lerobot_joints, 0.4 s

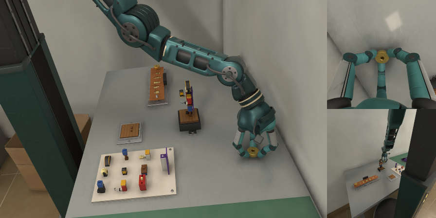R joints 29 29 45 -18 -36 -153, 513 -261 17, 0 0 -100, -71 71 0, 24, tips 0 -20 152, 19 11 152, -17 10 152. Torso joints 751. Base. Camera 288 -851 622, -1 81 -58, 99 -8 -12
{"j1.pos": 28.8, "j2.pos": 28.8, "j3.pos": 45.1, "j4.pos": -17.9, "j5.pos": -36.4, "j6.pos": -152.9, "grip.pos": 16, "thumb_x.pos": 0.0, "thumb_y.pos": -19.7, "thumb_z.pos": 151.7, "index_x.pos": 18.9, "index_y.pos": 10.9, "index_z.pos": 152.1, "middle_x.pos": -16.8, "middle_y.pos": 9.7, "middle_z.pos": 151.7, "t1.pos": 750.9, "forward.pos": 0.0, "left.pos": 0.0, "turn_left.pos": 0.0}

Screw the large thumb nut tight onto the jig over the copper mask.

{"j1.pos": 26.2, "j2.pos": 26.0, "j3.pos": 54.0, "j4.pos": -15.6, "j5.pos": -42.1, "j6.pos": -156.0, "grip.pos": 6, "thumb_x.pos": 0.0, "thumb_y.pos": -5.7, "thumb_z.pos": 144.7, "index_x.pos": 0.0, "index_y.pos": 0.0, "index_z.pos": 142.0, "middle_x.pos": 0.4, "middle_y.pos": -0.4, "middle_z.pos": 142.7, "t1.pos": 751.0, "forward.pos": -0.1, "left.pos": 0.0, "turn_left.pos": 0.0}
